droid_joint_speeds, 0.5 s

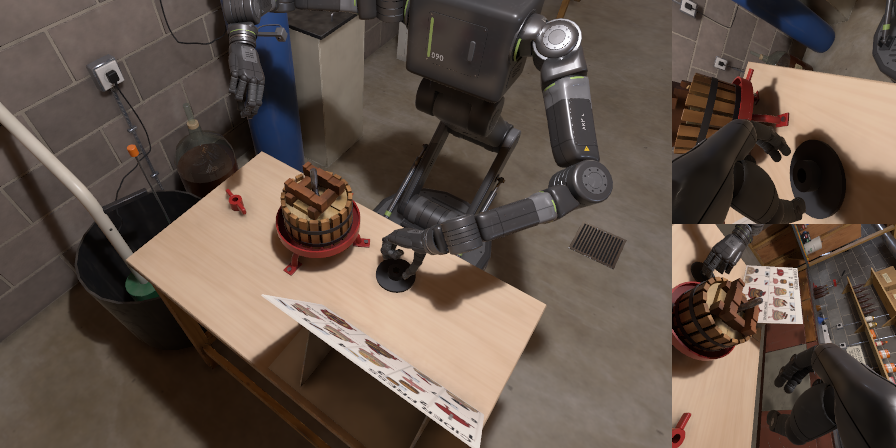R joints 87 69 -67 101 97 -54 -44, 546 -296 322, 49 -6 -87, 38 91 15, 28, tips 15 25 125, 23 68 125, 6 68 125, -10 40 66, -22 39 60. L joints 54 38 -55 80 94 -65 -94, 536 149 50, 38 -14 -91, 33 94 0, 52, tips 15 -13 124, 24 -80 125, 6 -80 125, -10 -40 66, -21 -39 59. Torso joints 265. Base. Camera 1081 420 949, -48 -41 -78, -61 79 -3

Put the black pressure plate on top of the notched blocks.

[0.00, 0.00, 0.00, 0.00, 0.00, 0.00, 0.00, 0.71, 0.000, 0.000, 0.000, 0.000, 0.000, 0.000, 0.000, 0.000, 0.000, 0.000, 0.000, 0.000, 0.000, 0.000, 0.000, -0.06, -0.03, -0.01, -0.06, -0.04, 0.07, -0.06, 0.61, 0.000, -0.016, 0.000, 0.000, 0.017, 0.000, 0.000, 0.015, 0.000, 0.000, 0.000, 0.000, 0.000, 0.000, 0.000, 0.000, 0.000, 0.000, 0.000]
